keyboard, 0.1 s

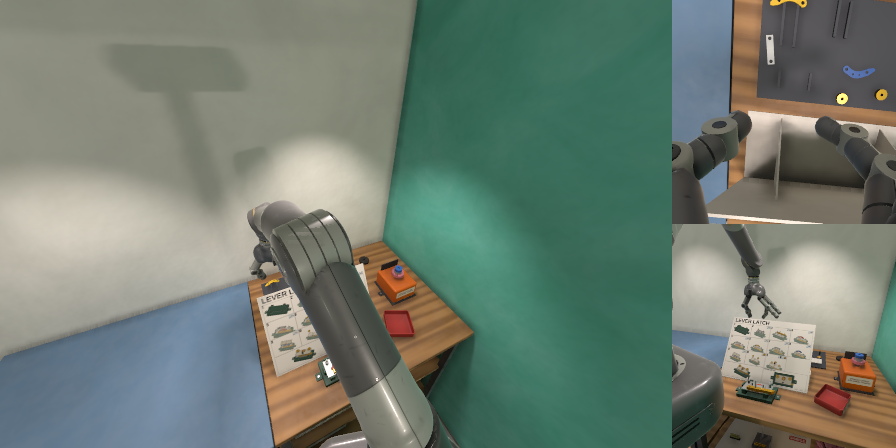R -242 641 621, -9 98 17, 88 0 47, 58, tips 0 -42 176, 30 125 157, 0 40 178, -30 125 157. Base. Camera 908, 0 56 83, 100 0 0

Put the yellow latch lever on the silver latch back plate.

> a9 f20 w18 i1 j1
